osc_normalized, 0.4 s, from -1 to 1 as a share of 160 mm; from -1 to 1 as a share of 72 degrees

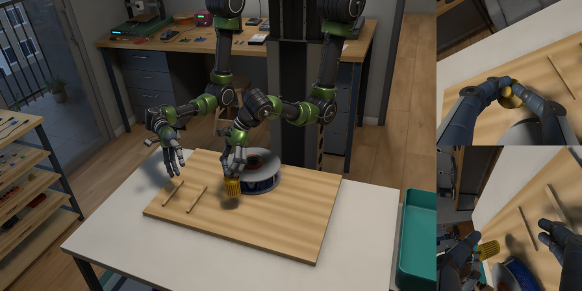R 623 -155 943, 49 60 -63, -21 -62 -75, 88, tips 0 -53 146, 12 52 147, -12 53 146. L 593 32 958, 70 7 -71, -26 -90 -35, 6, tips 0 12 145, 12 -5 146, -12 -17 147. Base. Camera 1350 529 1681, -68 -47 -56, -50 86 -12

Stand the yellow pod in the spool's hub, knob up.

[0.000, 0.000, 0.000, 0.000, 0.000, 0.000, -0.40, 0.000, 0.000, 0.000, 0.000, 0.000, 0.000, 0.000, 0.000, 0.000, -0.313, 0.000, 0.141, -0.001, 0.000, 0.178, 1.00, 0.000, -0.017, -0.007, 0.000, 0.017, -0.005, 0.000, 0.018, -0.008, 0.000, 0.000, 0.000]
